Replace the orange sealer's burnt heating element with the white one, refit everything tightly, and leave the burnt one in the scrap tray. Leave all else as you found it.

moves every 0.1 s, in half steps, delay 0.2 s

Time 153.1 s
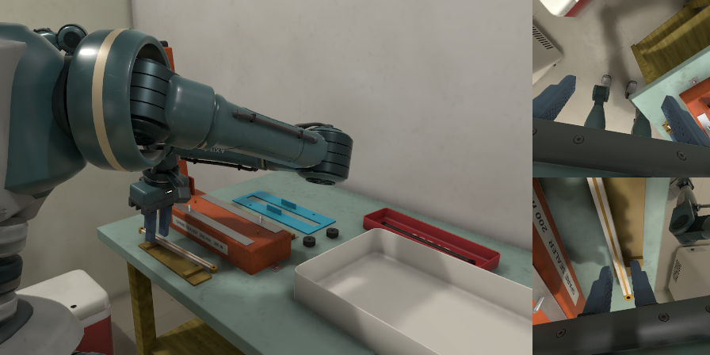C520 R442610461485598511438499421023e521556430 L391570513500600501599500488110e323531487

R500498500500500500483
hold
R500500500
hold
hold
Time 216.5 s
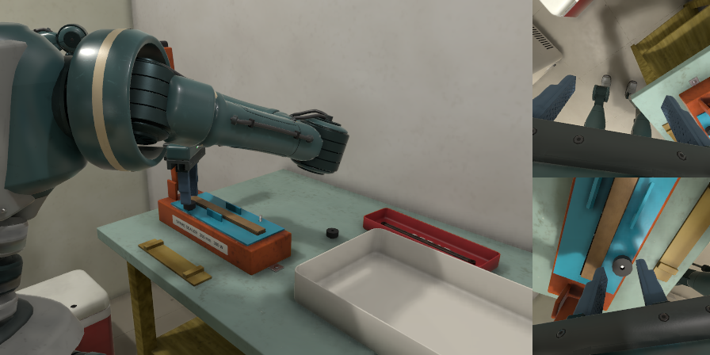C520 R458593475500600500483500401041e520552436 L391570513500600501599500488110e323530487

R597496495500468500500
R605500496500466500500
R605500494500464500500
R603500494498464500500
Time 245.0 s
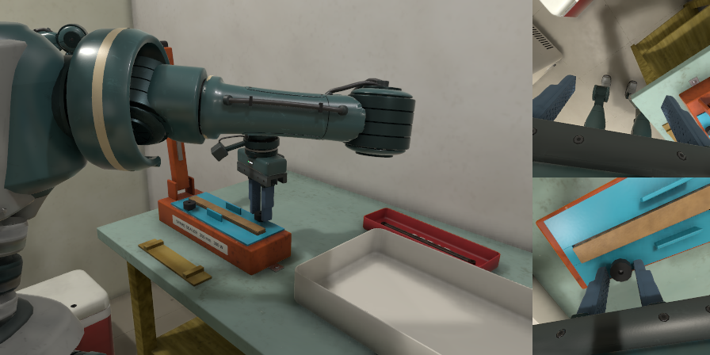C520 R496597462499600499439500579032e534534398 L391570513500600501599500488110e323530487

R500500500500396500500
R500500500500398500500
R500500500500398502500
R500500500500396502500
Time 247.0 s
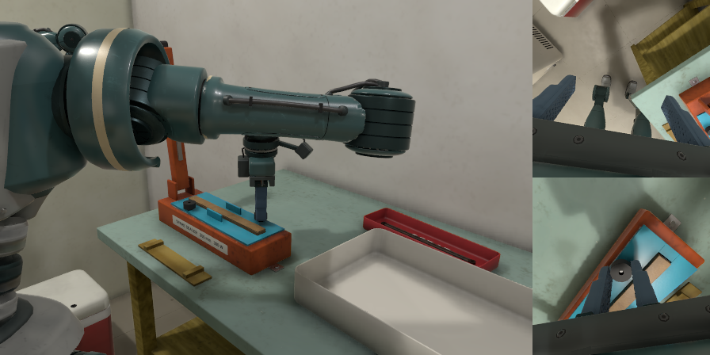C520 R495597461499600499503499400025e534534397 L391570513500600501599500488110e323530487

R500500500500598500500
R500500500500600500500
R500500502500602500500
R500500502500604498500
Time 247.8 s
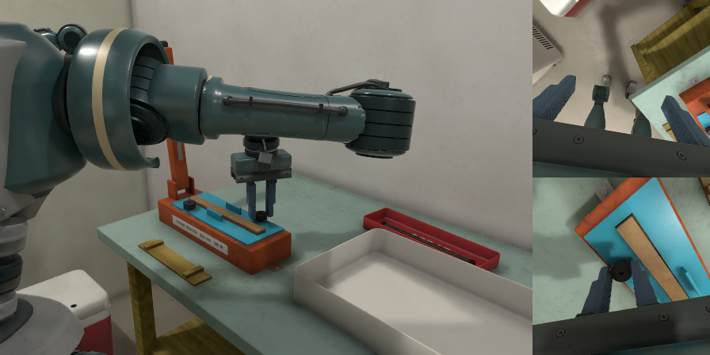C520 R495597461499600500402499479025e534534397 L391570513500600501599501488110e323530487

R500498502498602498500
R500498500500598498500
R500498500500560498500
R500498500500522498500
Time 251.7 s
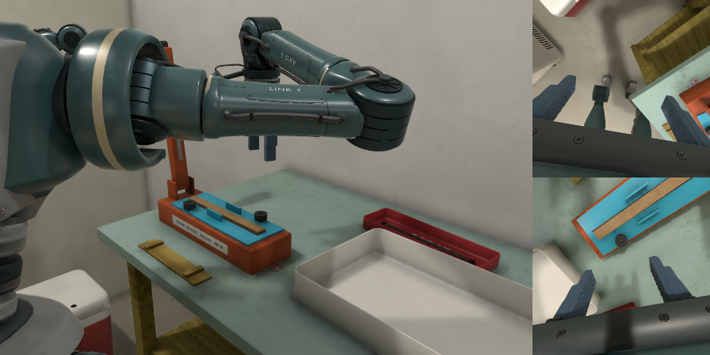C520 R496564461499600499461500592069e534532401 L391570513500600501599501488110e323530487

hold
hold
hold
hold
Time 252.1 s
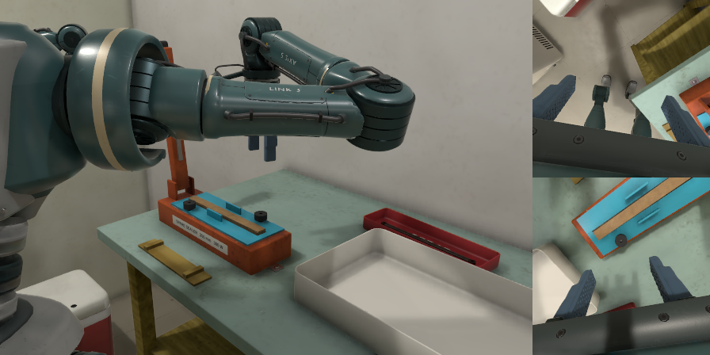C520 R496565462499600499461500592069e534532401 L391570513500600501599500488110e323530487

hold
hold
hold
hold
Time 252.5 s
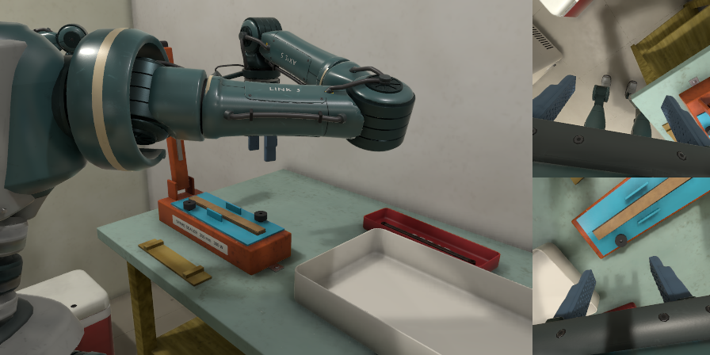C520 R496565462499600499461500592069e534532401 L391570513500600501599500488110e323530487

done
